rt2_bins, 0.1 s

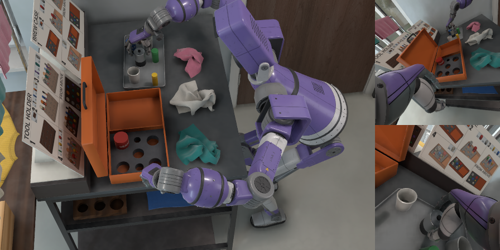R 562 -363 852, 0 0 -100, 99 -17 0, 53, tips 15 13 124, 23 81 126, 6 80 125, -10 40 66. L 538 374 982, 0 0 -100, -50 87 0, 32, tips 15 -23 124, 21 -70 126, 4 -70 125, -12 -70 122. Base. Camera 523 1233 2507, -6 -58 -81, -99 12 -2

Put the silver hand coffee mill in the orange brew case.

0 128 128 128 128 128 128 134 128 130 128 128 127 128 128 127 128 128 128 128 128 128 128 128 128 128 171 128 128 128 128 128 128 128 128 128 128 128 128 128 128 128
